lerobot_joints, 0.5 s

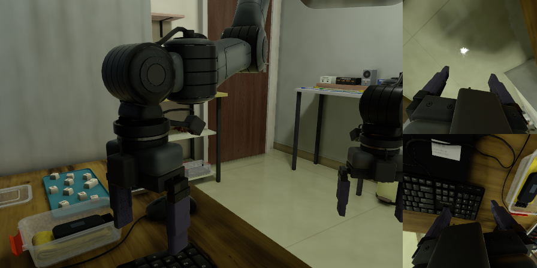R joints 29 4 8 59 26 -89 -13, 575 -363 85, 0 0 -100, -38 -93 0, 94. L joints -1 1 -44 90 8 -88 36, 320 -10 19, 0 0 -100, 0 -100 0, 94. Torso joints 516. Base. Camera 910 -206 308, -94 -23 -24, -23 97 -1
{"right_j1.pos": 29.4, "right_j2.pos": 4.1, "right_j3.pos": 8.0, "right_j4.pos": 59.5, "right_j5.pos": 26.2, "right_j6.pos": -89.4, "right_j7.pos": -12.9, "right_grip.pos": 100, "left_j1.pos": -1.4, "left_j2.pos": 1.1, "left_j3.pos": -43.9, "left_j4.pos": 90.2, "left_j5.pos": 7.8, "left_j6.pos": -88.4, "left_j7.pos": 36.0, "left_grip.pos": 100, "t1.pos": 516.1, "forward.pos": 0.0, "left.pos": 0.0, "turn_left.pos": 0.0}

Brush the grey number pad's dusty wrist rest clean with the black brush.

{"right_j1.pos": 29.9, "right_j2.pos": 7.1, "right_j3.pos": 12.8, "right_j4.pos": 58.2, "right_j5.pos": 26.7, "right_j6.pos": -91.0, "right_j7.pos": -12.3, "right_grip.pos": 57, "left_j1.pos": -1.4, "left_j2.pos": 1.1, "left_j3.pos": -43.9, "left_j4.pos": 90.2, "left_j5.pos": 7.8, "left_j6.pos": -88.4, "left_j7.pos": 36.0, "left_grip.pos": 100, "t1.pos": 516.1, "forward.pos": 0.0, "left.pos": 0.1, "turn_left.pos": 0.0}
